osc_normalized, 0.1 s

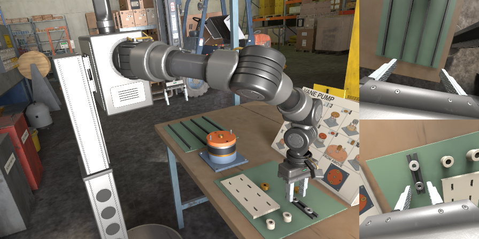R 419 -581 31, 0 0 -100, -99 10 0, 40. L 428 264 148, -2 -25 -97, -100 9 0, 110. Base. Camera -148 -1005 575, 39 85 -37, 89 -45 -11

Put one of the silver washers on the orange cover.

[0.001, 0.002, -0.007, 0.000, 0.000, 0.000, 0.27, 0.000, 0.000, 0.000, 0.000, 0.000, 0.000, -1.00, 0.000, 0.000, 0.000]
